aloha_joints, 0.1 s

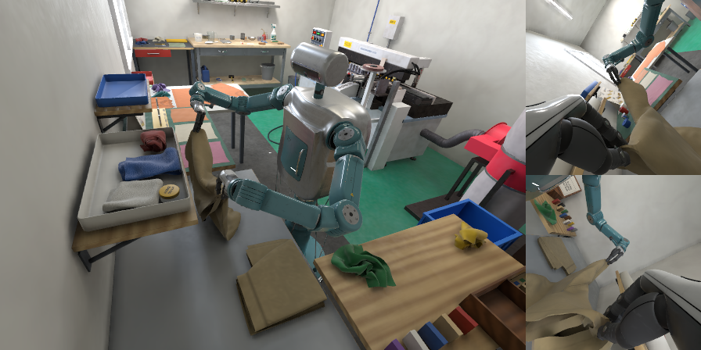R joints 49 52 -19 89 115 -78 -77, 512 -260 311, 36 44 -83, -7 89 44, 0, tips 15 36 125, 21 50 126, 4 51 126. L joints 59 51 -36 89 116 -72 -64, 514 214 310, 22 -41 -88, -3 90 -43, 0, tips 16 -34 125, 22 -49 125, 4 -48 126. Torso joints 346. Base. Camera 667 834 860, -35 -73 -59, -92 38 7
[1.033, 0.898, -0.621, 1.559, 2.030, -1.262, -1.125, 0.00, 0.016, -0.034, 0.125, 0.022, -0.049, 0.125, 0.004, -0.048, 0.126, 0.848, 0.899, -0.340, 1.550, 2.011, -1.360, -1.340, 0.00, 0.015, 0.036, 0.125, 0.021, 0.050, 0.126, 0.004, 0.051, 0.126, 0.346, 0.000, 0.000, 0.000]

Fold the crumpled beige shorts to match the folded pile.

[1.055, 0.939, -0.612, 1.591, 2.083, -1.290, -1.093, 0.00, 0.019, -0.071, 0.108, 0.018, -0.026, 0.114, 0.005, -0.035, 0.119, 0.869, 0.926, -0.335, 1.581, 2.067, -1.390, -1.322, 0.00, 0.019, 0.072, 0.108, 0.019, 0.026, 0.113, 0.005, 0.038, 0.119, 0.347, 0.000, 0.000, 0.000]
